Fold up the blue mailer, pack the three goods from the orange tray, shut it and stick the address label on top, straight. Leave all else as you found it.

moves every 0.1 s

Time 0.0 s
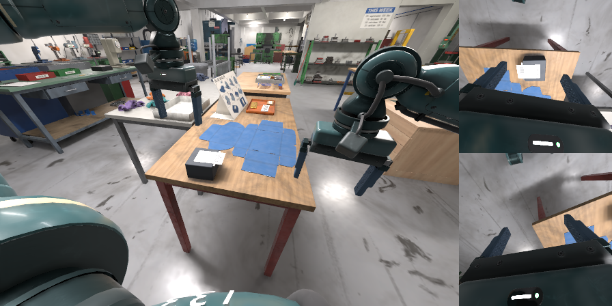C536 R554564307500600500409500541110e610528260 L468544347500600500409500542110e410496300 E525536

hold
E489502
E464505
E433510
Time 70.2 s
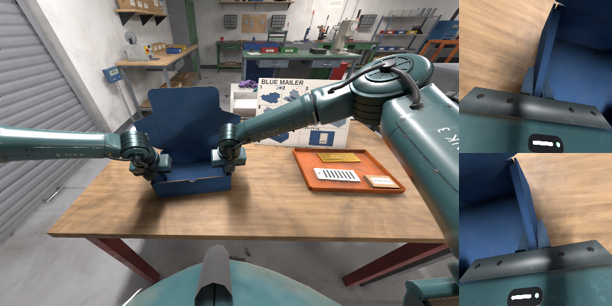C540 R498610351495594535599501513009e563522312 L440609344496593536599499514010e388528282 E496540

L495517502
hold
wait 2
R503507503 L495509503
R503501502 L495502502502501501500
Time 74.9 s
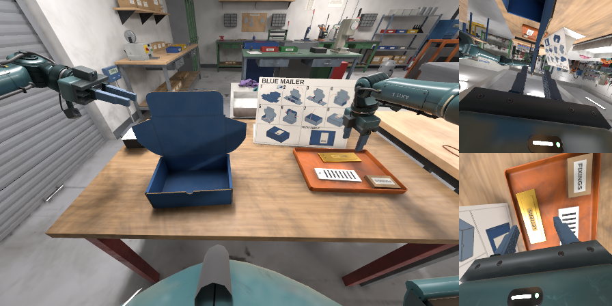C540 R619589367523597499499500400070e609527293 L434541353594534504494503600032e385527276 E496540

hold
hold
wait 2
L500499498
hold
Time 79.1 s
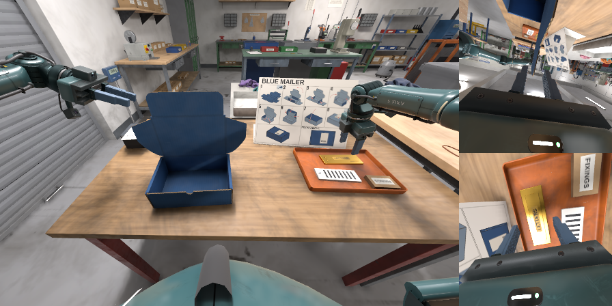C540 R618594368523597501501501400071e609529293 L434541353594534504494503600032e384527276 E496540

hold
hold
hold
R500512500500500500496
R500524499
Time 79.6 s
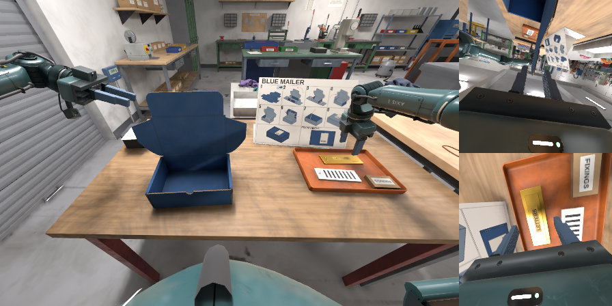C540 R619596368523597501501501400071e609530293 L434541353594534504494503600032e384527276 E496540

R500531499500501500500
R500530500
R500523500
R500514500
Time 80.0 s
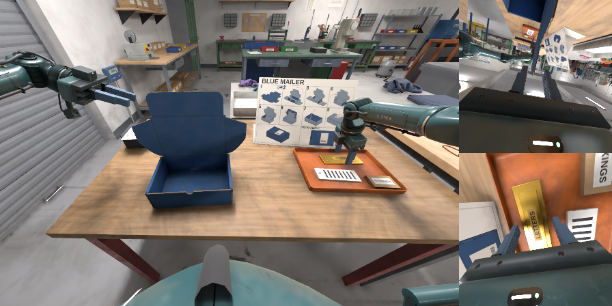C540 R618608367523597500500500400067e608535294 L434541353594534504494503600032e384527276 E496540

R501506500
hold
hold
R499500500500500500496
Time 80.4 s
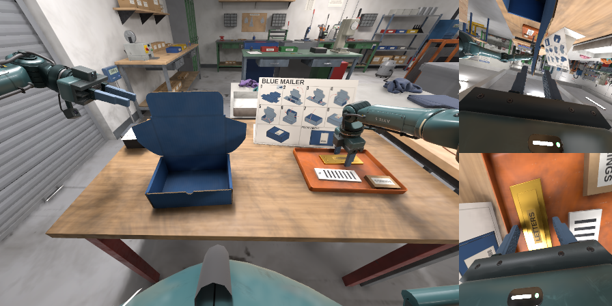C540 R619610367523597500500500400067e608536295 L434541353594534504494503600032e384527276 E496540

hold
R500500500500500500496
hold
R500500500500500500496
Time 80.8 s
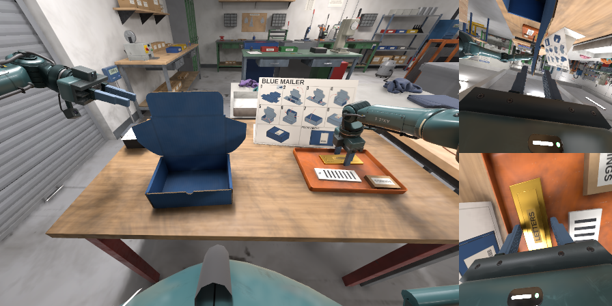C540 R619610367523597500500500400059e608536295 L434541353594534504494503600032e384527276 E496540

hold
R500500500500500500496
hold
R500500500500500500496
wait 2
R500494500
R500487500
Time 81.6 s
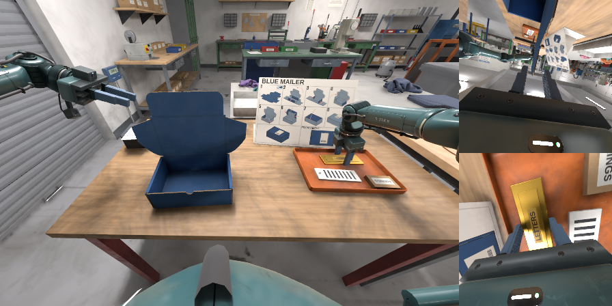C540 R619610367523597500500500400054e608536294 L434541353594534504494503600032e384527276 E496540

R500476500
R497469498499498500500
R483471489499488500500
R468477478500477500500
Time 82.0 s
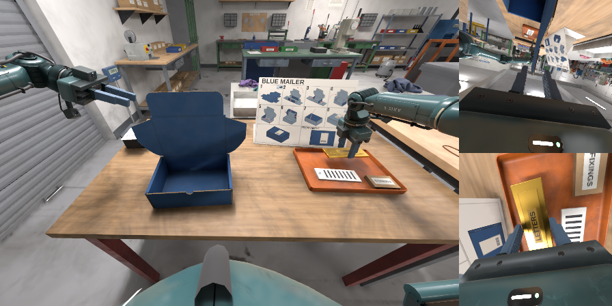C540 R616598365523597502508500400054e611530291 L434541353594534504494503600032e384527276 E496540

R459480470500470500500e523483471
R453480467500466501500e520487472
R448480467499464501500e515491477
R446480468499463500500e510493483
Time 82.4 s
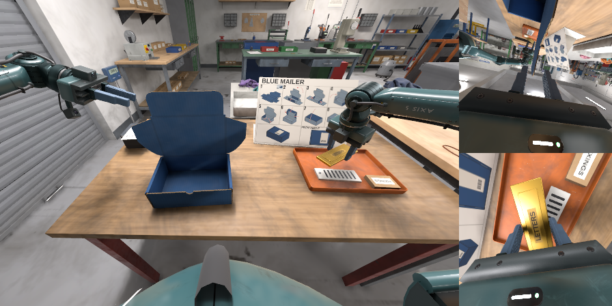C540 R596589352519597513554500416054e620524279 L434541353594534504494503600032e384527276 E496540

R445481470499462500500e505494490
R444483472499462501500e501493495
R442484474499463501500
R440485475500463500500
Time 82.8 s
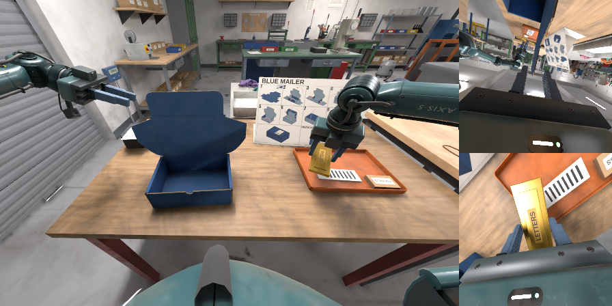C540 R575583341511597520587500452054e621521276 L434541353594534504494503600032e384527276 E496540

R439487477500463500500 L500500500
R438489479499463501500e482486517
R437492483499463501500e476485522
R435494486500462500500e472488526
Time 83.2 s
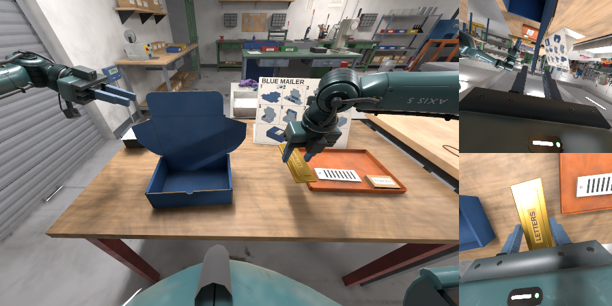C540 R546577330498597523599499512054e613516283 L434541353594534504494503600032e384527276 E496540

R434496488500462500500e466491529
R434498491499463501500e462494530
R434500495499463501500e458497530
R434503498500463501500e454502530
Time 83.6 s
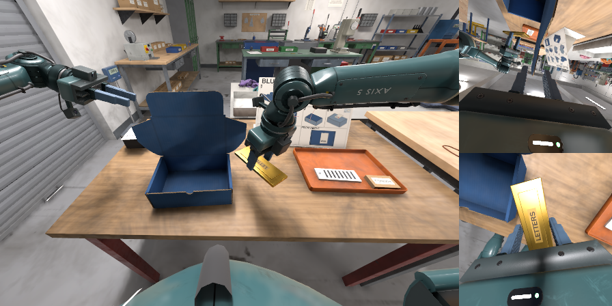C540 R522576326488598518582499557054e597513296 L434541353594534504494503600032e384527276 E496540

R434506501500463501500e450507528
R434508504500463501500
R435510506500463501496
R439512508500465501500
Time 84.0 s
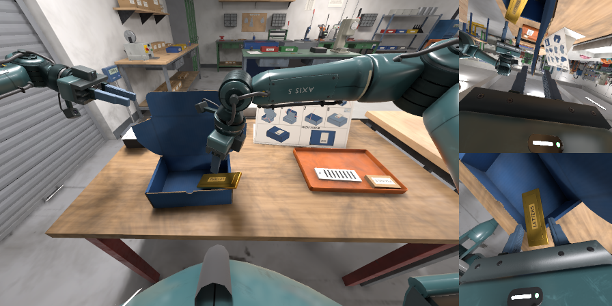C540 R490579327479598507533500595047e575517308 L434540353594534504494503600032e384527276 E496540

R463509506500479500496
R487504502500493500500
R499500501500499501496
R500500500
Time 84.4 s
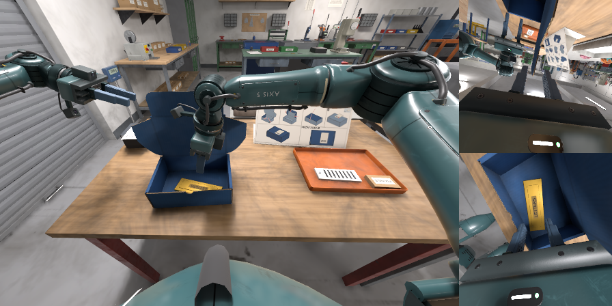C540 R481581329478598503514500599039e566521310 L434540353594534504494503600032e384527276 E496540

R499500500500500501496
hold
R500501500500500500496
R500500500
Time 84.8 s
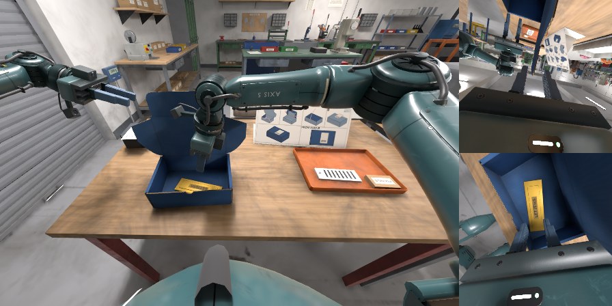C540 R481581329478597503514500599031e566521310 L434540353594534504494503600032e384527276 E496540

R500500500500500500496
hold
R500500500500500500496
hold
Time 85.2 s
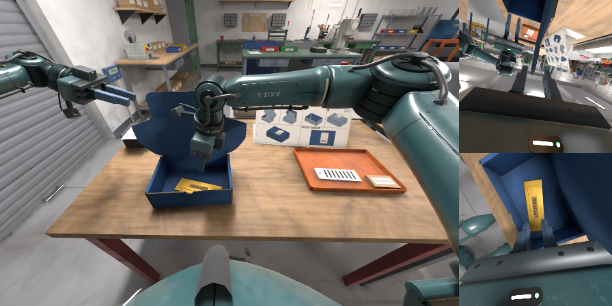C540 R481581329478597503514500599023e566521310 L434540353594534504494503600032e384527276 E496540

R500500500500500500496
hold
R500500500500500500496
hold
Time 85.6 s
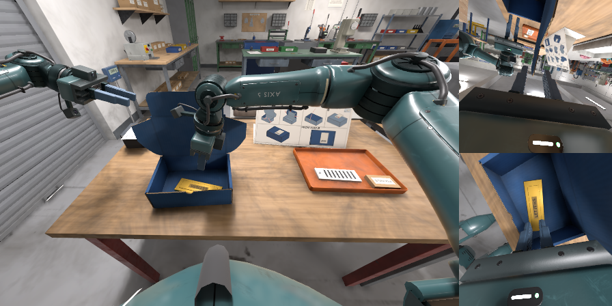C540 R481581329478597503514500599015e566521310 L434540353594534504494503600032e384527276 E496540

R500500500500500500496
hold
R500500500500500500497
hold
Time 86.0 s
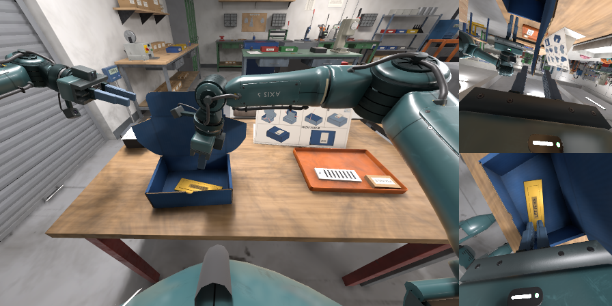C540 R481581329478597503514500599006e566521310 L434540353594534504494503600032e384527276 E496540

R500500500500500500497
hold
R500501500500500500540
R498506500499501497540
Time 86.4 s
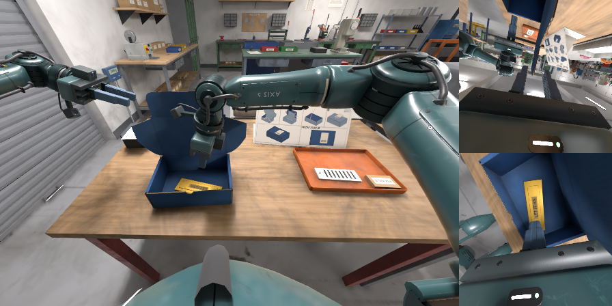C540 R481581329478597503514500599002e566521310 L434540353594534504494503600032e384527276 E496540

R495514501499503494540
R491521501499505492540
R490524501498506490540
R490526501498505489540
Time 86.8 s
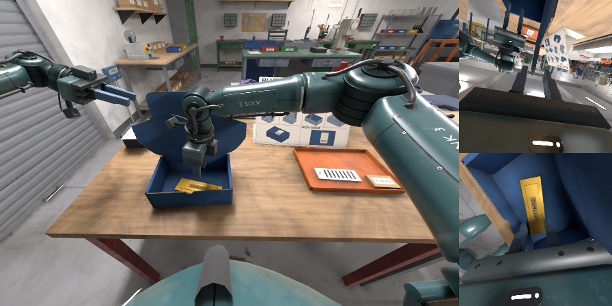C540 R477589329489599502520500598038e556523311 L434540353594534504494503600032e384527276 E496540

R492527501498505490535
R494527500499504494500
R497528500500502497500
R499528500
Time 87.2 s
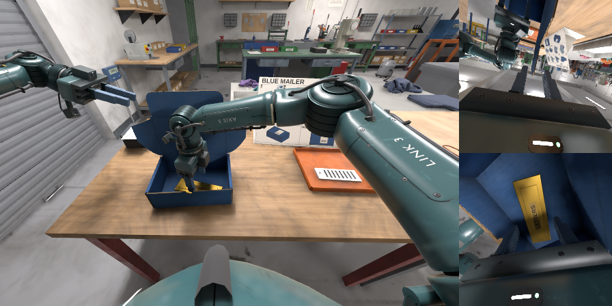C540 R475601329500600500525500597073e546529311 L434540353594534504494503600032e384527276 E496540

R500527500
R500520500
R500512500
hold
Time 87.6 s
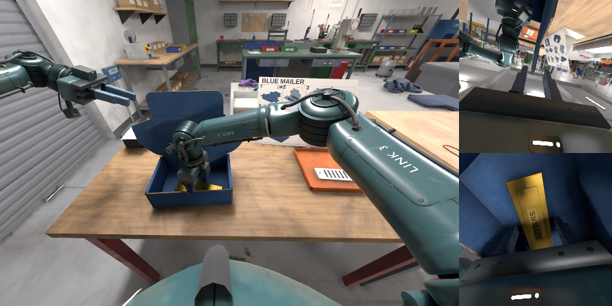C540 R475610329500600500525500597073e545534312 L434540353594534504494503600032e384527276 E496540

hold
R500500500500500500496
hold
R500500500500500500496
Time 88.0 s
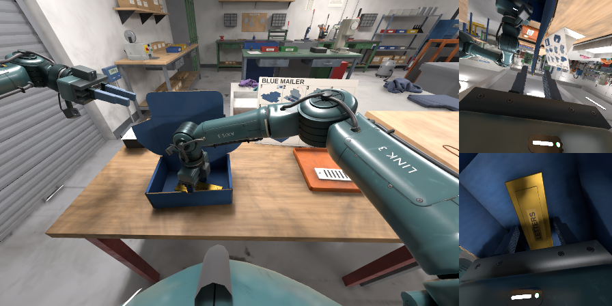C540 R475611329500600500525500597069e545534312 L434540353594534504494503600032e384527276 E496540

hold
R500500500500500500496
hold
R500500500500500500496
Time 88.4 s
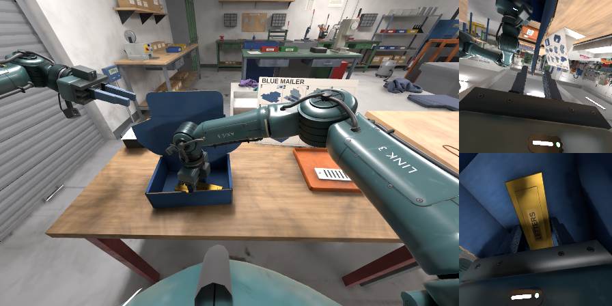C540 R474611329500600500525500597061e545534312 L434540353594534504494503600032e384527276 E496540

hold
R500500500500500500496
hold
R500500500500500500496
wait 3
R500497500
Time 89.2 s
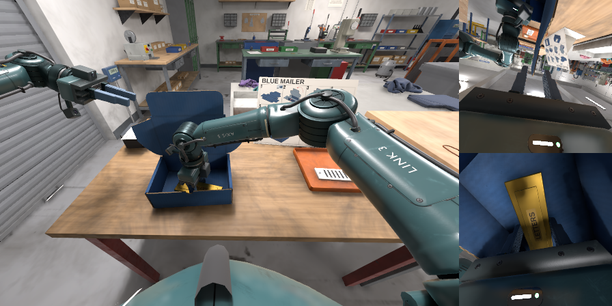C540 R474611329500600500525500597054e545534312 L434540353594534504494503600032e384527276 E496540

R500494500500498500500
R497494501500491500500
R494496502500484500500
R493499502500481500500
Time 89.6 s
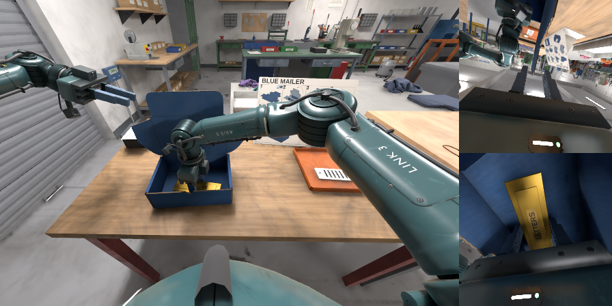C540 R474609329500600500516500599054e544534312 L434540353594534504494503600032e384527276 E496540

R493500502500482500500
R495503501500489500500
R498504500500496500500
hold
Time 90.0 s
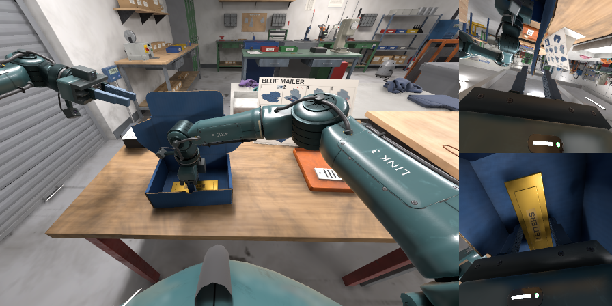C540 R471610330500600500495500600054e542536311 L434540353594534504494503600032e384527276 E496540

R501501500500500500512
hold
hold
hold
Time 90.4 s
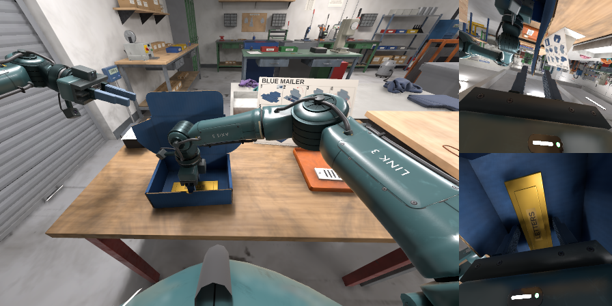C540 R472610330500600500495500600066e542536311 L434540353594534504494503600032e384527276 E496540

hold
hold
R500491500 L501500502
R500479500 L503499503499501500500
R500464500
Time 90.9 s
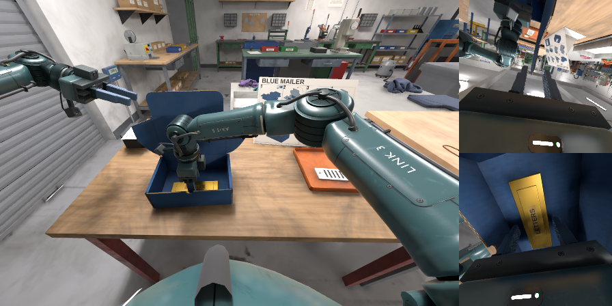C540 R472604330500600500495500600066e542534311 L435540354594534503495504600032e385527277 E496540

R503454500500500500505 L501500501
R517452497
R534458495e537470498
R551469495500501500500
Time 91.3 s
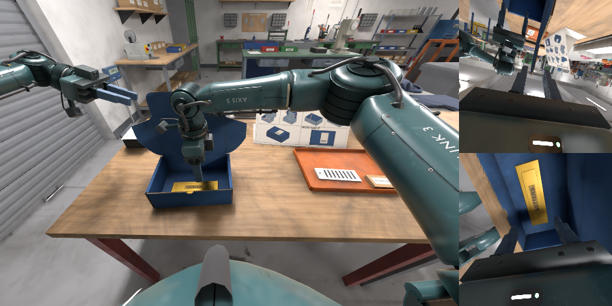C540 R482585329500600501495499600071e551522311 L435540354594534503495504600032e386527277 E496540

R562480494499502500500
R567491495499502500500
R569497497499502500500
R569501500499503499500
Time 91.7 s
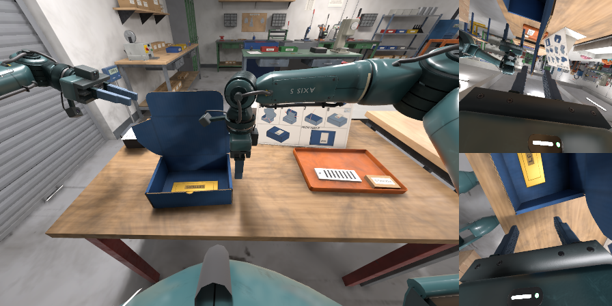C540 R511581327499600500498500600071e579518307 L435540354594534503495504600032e385527277 E496540

R569503503499503499500e558504477
R569505506499502499500e555506473
R569505508500502500500e551509470
R568506511500503500500
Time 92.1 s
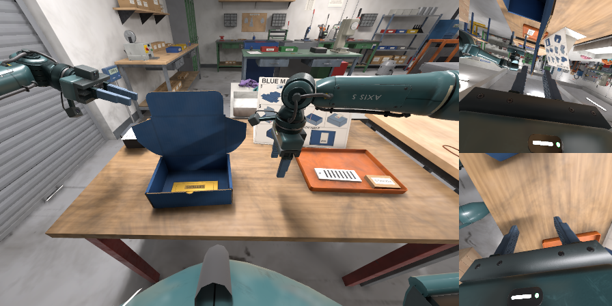C540 R540583330499600500502500600071e604521295 L435540354594534503495504600032e385527277 E496540

R567507513
R566508515500502499500
R566508516500503499500
R566508517500503499500e520510477
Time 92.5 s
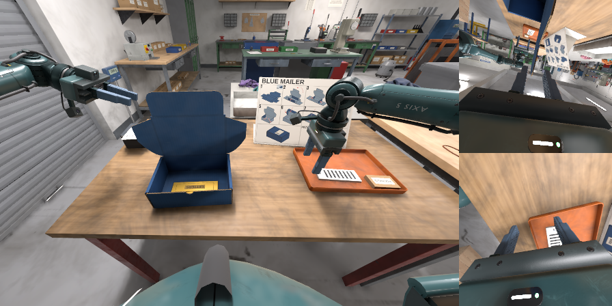C540 R566585336499600500506500600071e619527282 L435541354594534503495504600032e385527277 E496540

R566508518500502499500e516507479
R566507518
R564507516
R550505511
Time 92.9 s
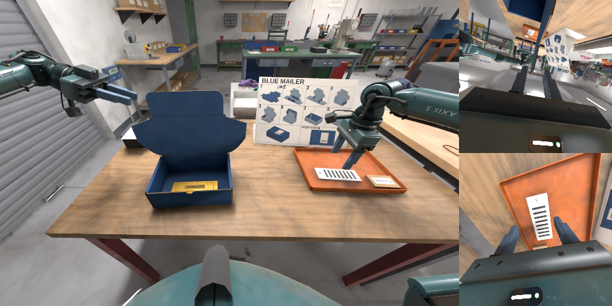C540 R597589344499600500508500600071e624531274 L435540354594534503495504600032e385527277 E496540

R534502507
R517500504500500499500
hold
R500500500
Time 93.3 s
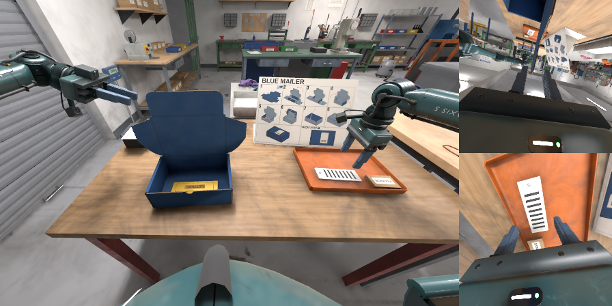C540 R604589345500600500507500600071e625532273 L435540354594534503495504600032e385527277 E496540

hold
hold
hold
R498515500500501500497
R497531500
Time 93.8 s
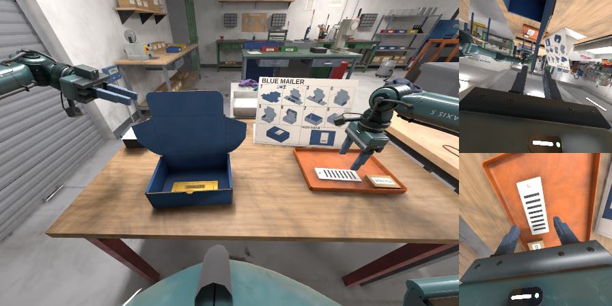C540 R603594345500600500508500600068e625533273 L435540354594534503495504600032e386527277 E496540

R498542500
R499542500e498509505
R500532500e498505504
R500519500
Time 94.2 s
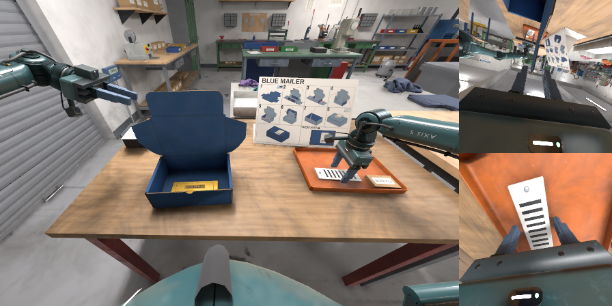C540 R603609345500600500508500600068e624536275 L435540354594534503495504600032e386527277 E496540

R500508500
hold
hold
R500500499500500500497
hold
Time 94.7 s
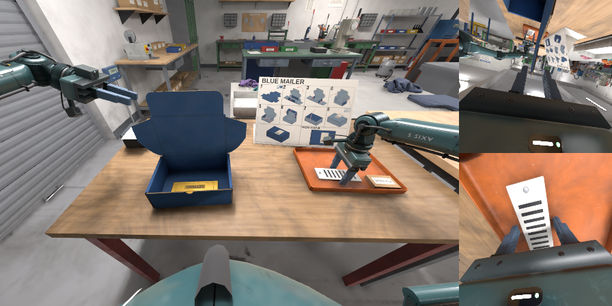C540 R603610345500600500508500600066e624537275 L435540354594534503495504600032e386527277 E496540

R500500500500500500497
hold
R499500500500500500497
hold
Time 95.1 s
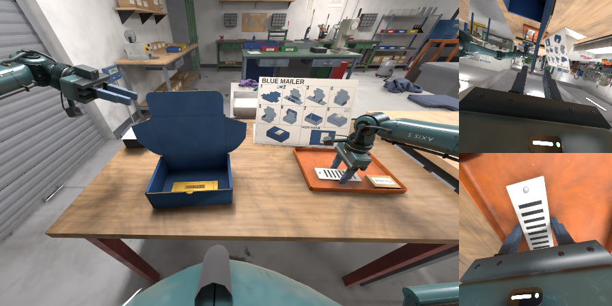C540 R602610345500600500508500600060e624537275 L435540354594534503495504600032e386527277 E496540

R500500500500500500497
hold
R500500500500500500497
hold
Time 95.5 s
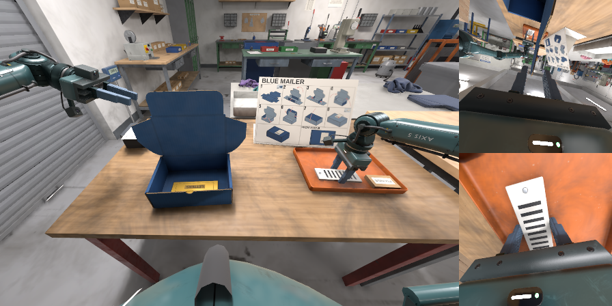C540 R602610345500600500508500600055e624537276 L435540354594534503495504600032e386527277 E496540

R500500500500500500497
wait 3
R500494500
R500487500
R500477501
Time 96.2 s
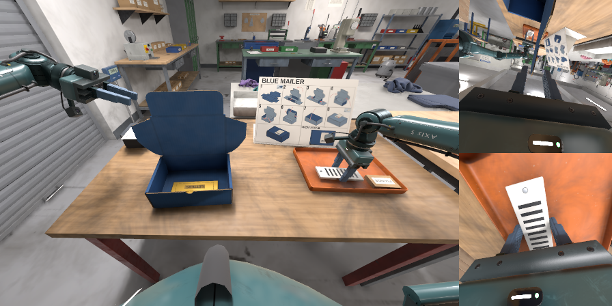C540 R602607345500600500508500600055e625536275 L435540354594534503495504600032e385527277 E496540

R496469499
R474471493
R451476486500499500500
R440479483e493488509
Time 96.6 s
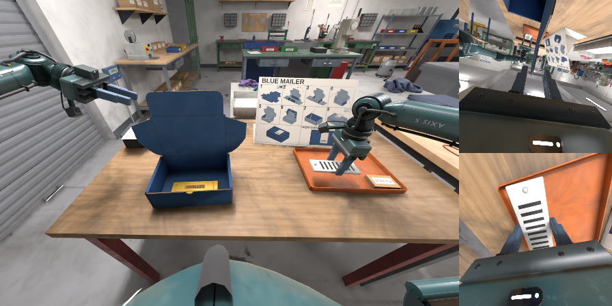C540 R588595341500600500507500600055e625533275 L435540354594534503495504600032e386527277 E496540

R439481483500498500500e490487513
R438482484e486487518
R438483485499498501500e481485522
R437483486499498501500
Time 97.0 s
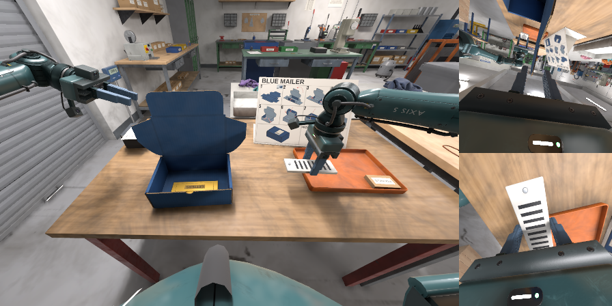C540 R562587334500600500505500600055e618527282 L435540354594534503495504600032e385527277 E496540

R437485487500498501500
R436487488500498500500
R435488490500498500500
R435490492500498501500e456485528
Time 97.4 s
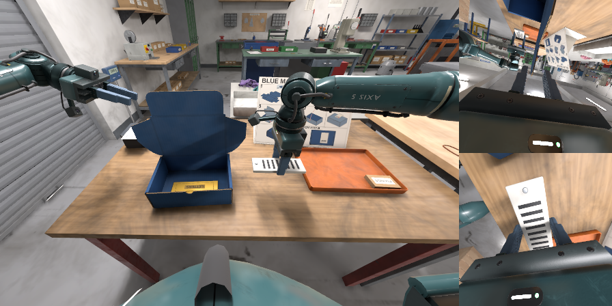C540 R534582329501600500502500600055e604521295 L435540354594534503495504600032e386527277 E496540

R435492493500498501500e451486526
R435494495500498500500e447490524
R435496497500498501500e444495521
R434499500500498501500e441498517
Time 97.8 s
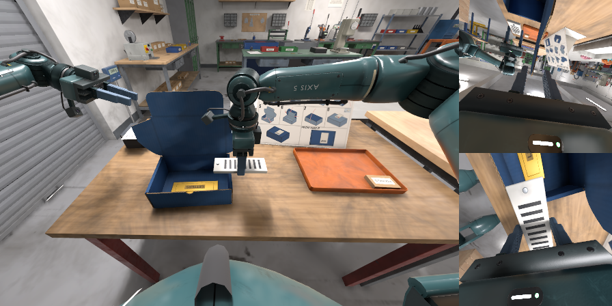C540 R505580327500600500499500600055e580517306 L435540354594534503495504600032e386527277 E496540

R434501502500498501500
R435505504501498500500
R439508507501498500500
R451508507
